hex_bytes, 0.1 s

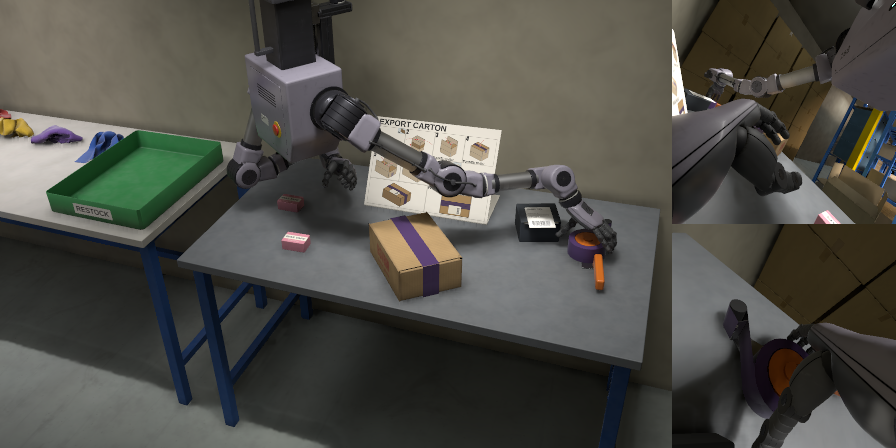R 654 1222 1755, -5 100 -1, 90 4 -44, 96, tips 15 -29 115, 28 121 114, 5 122 115, -18 121 112, -43 116 92. L -81 1124 2028, -33 19 -92, -82 43 38, 51, tips 15 -14 124, 23 -79 125, 5 -80 125, -14 -80 122, -35 -80 109. Base. Camera 2043, -4 54 84, 100 7 0

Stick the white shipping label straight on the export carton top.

8007FF7F4800800800000800800800800800800800800800800800800800800800800800800800800800785800800800800800800800800800800800800800800800800800800
